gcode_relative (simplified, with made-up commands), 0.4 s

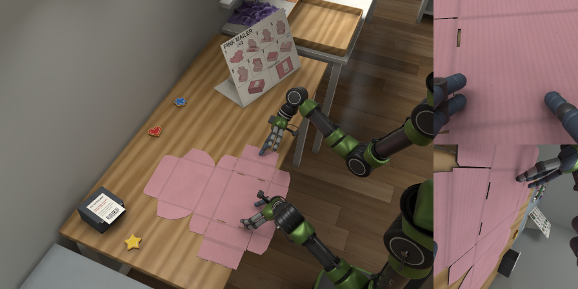R 578 -219 863, 8 92 -39, -37 39 84, 126, tips 0 -79 143, 12 74 147, -12 74 147. L 535 41 804, 67 -2 -74, -10 -99 -6, 79, tips 0 49 146, 12 -48 147, -12 -48 147. Base. Camera 291 892 2156, 27 -61 -75, -91 -41 0

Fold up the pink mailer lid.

T1 G91 G1 X-0.4 Y1.3 Z-12.3 A0.7 B-0.2 C0.5 S126.1
T1 M100 (thumb) 0.0 2.6 2.3
T2 G91 G1 X-0.4 Y-1.0 Z-9.2 A0.0 B0.0 C0.0 S79.6
